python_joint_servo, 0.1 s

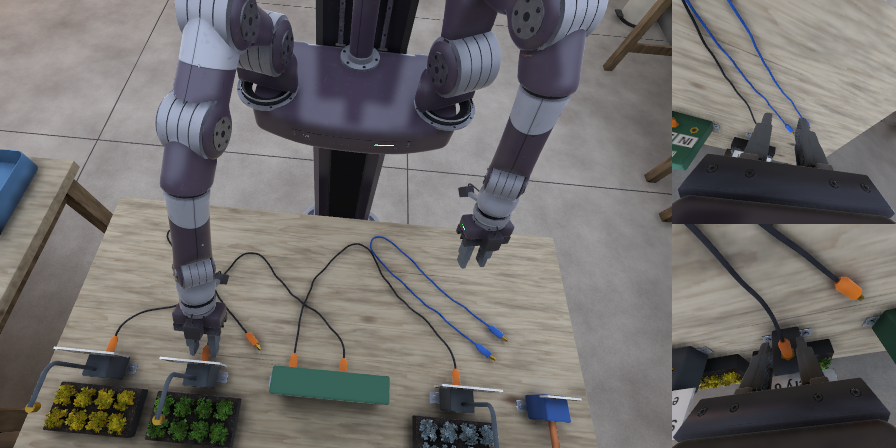R joints 12 42 72 39 -49 -8 38, 566 -270 62, 54 -1 -84, 0 100 -1, 34. L joints 28 -17 89 94 -49 -8 34, 324 302 158, 33 6 -94, -20 98 -1, 34. Torso joints 882. Base. Camera 646 -4 891, -45 -1 -89, -10 99 4
right.servo_j([0.204, 0.740, 1.251, 0.677, -0.848, -0.132, 0.671])
right.gripper.move(0.034)
left.servo_j([0.486, -0.303, 1.561, 1.642, -0.854, -0.135, 0.585])
left.gripper.move(0.034)
torso.move(0.882)
base.move(0.000, 0.000, 0.000)

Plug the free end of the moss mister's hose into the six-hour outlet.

right.servo_j([0.207, 0.660, 1.273, 0.743, -0.857, -0.138, 0.668])
left.servo_j([0.488, -0.305, 1.562, 1.643, -0.854, -0.136, 0.584])
